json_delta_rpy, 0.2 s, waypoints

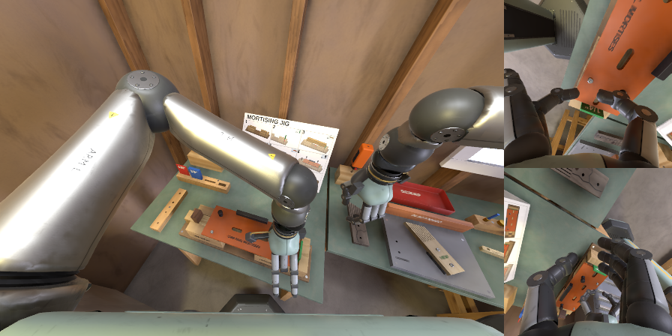R 380 -287 1086, 0 -1 -100, -96 -29 0, 30, tips 0 -25 145, 23 23 146, 0 23 146, -23 23 146. L 290 -80 982, -8 -1 -100, 100 3 -8, 24, tips 0 22 130, 23 -100 131, 0 -20 132, -23 -102 129. Base. Camera 134 -2 1523, 68 1 -74, 1 -100 0

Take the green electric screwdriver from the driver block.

{"right": {"rotation": {"roll": -0.1, "pitch": 0.0, "yaw": 0.0}, "thumb": {"thumb_x": 0.0, "thumb_y": -0.3, "thumb_z": 0.2}, "index": {"index_x": 0.0, "index_y": 0.1, "index_z": -0.1}, "middle": {"middle_x": 0.0, "middle_y": 0.2, "middle_z": -0.2}, "ring": {"ring_x": 0.0, "ring_y": 0.4, "ring_z": -0.2}}, "left": {"position": {"x": -0.1, "y": 0.0, "z": -0.1}, "grip": 0.69, "thumb": {"thumb_x": 0.0, "thumb_y": 38.5, "thumb_z": 17.1}, "index": {"index_x": 0.0, "index_y": 15.3, "index_z": 10.8}, "middle": {"middle_x": 0.0, "middle_y": -39.2, "middle_z": 16.2}, "ring": {"ring_x": 0.0, "ring_y": 21.8, "ring_z": 14.3}}, "base": {"forward": 0.1, "left": 0.0, "turn_left": 0.0}}
